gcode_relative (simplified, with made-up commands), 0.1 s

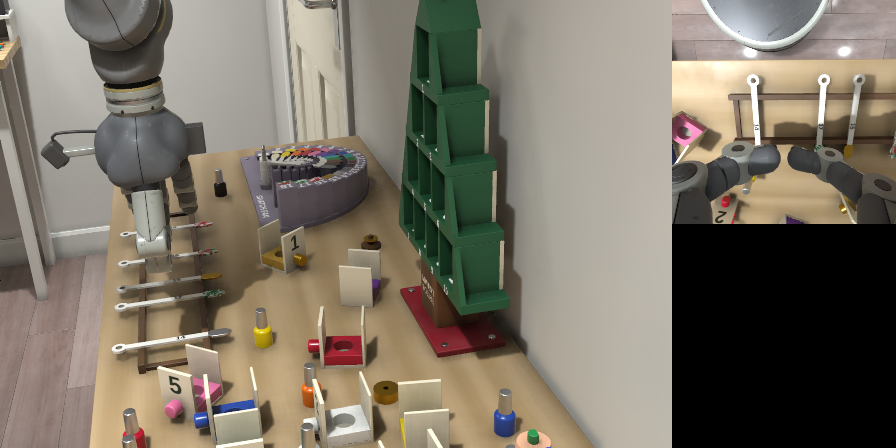R 421 -173 97, 1 0 -100, 58 82 1, 6, tips 0 -16 158, 30 124 157, 0 13 160, -30 123 159. Camera -6 -944 513, 61 68 -41, 72 -69 -6

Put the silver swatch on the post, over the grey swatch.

G91 G1 X-10.7 Y-6.4 Z-18.4 A0.0 B0.1 C1.0 S5.5
